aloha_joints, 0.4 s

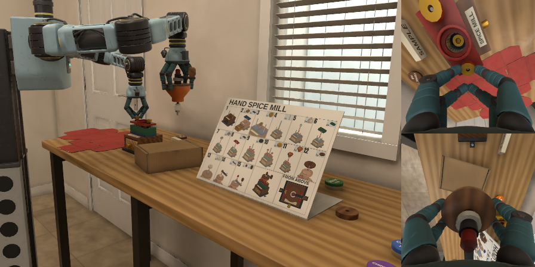R joints 92 40 -79 96 -87 102 -146, 490 -158 301, 0 0 -100, 92 39 0, 76, tips 19 -45 131, 19 47 131, -19 47 131, -19 -45 131. L joints 80 49 -94 121 -104 88 -112, 387 159 151, 1 8 -100, -100 9 0, 19, tips 19 17 130, 19 -18 131, -19 -6 127, -19 6 127. Torso joints 820. Base. Camera 148 -1403 406, 32 92 -21, 95 -33 1
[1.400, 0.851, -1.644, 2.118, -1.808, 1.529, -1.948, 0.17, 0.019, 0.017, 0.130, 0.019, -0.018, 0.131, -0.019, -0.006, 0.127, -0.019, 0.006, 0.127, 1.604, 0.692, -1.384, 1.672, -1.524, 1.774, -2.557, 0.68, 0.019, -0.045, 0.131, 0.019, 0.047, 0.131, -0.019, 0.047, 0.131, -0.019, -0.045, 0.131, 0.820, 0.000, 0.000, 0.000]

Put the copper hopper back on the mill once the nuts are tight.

[1.427, 0.845, -1.673, 2.116, -1.818, 1.511, -2.188, 0.04, 0.018, 0.005, 0.126, 0.019, 0.001, 0.123, -0.019, -0.001, 0.124, -0.019, 0.000, 0.124, 1.607, 0.691, -1.383, 1.672, -1.522, 1.777, -2.555, 0.55, 0.018, -0.017, 0.128, 0.027, 0.005, 0.122, -0.011, 0.004, 0.122, -0.016, -0.005, 0.122, 0.819, 0.000, 0.000, 0.000]
